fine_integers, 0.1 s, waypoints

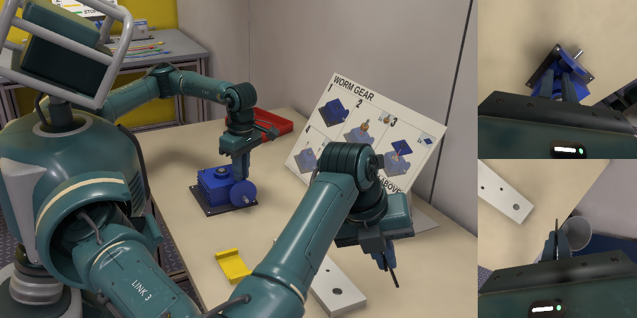R 453 -388 184, 44 0 -90, 74 -57 36, 4. L 422 123 78, 0 1 -100, -89 -46 0, 17. Base. Camera 28 -831 666, 33 82 -47, 92 -38 -2
45317,-38788,18393,25443,13392,5874,428,42201,12339,7753,-26814,16296,108,1657,0,0,0

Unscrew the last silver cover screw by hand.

45346,-38730,18461,25383,13392,5915,49,42213,12301,7709,-19011,24953,133,1657,-4,24,-8
